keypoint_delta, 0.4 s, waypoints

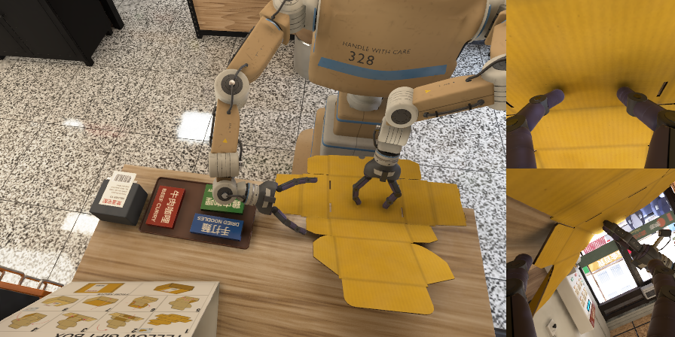R 84 819 353, 94 33 -9, 25 -49 83, 126, tips 0 -74 146, 0 74 147. L 279 863 374, -9 90 -42, 98 1 -19, 59, tips 0 38 146, 0 -38 146. Base. Camera 882, -7 86 50, 100 8 0

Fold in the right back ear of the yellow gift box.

R523502513513480499497491509t500500500i500500500 L496502472525518549489516555t500504501i500487502 B500500500
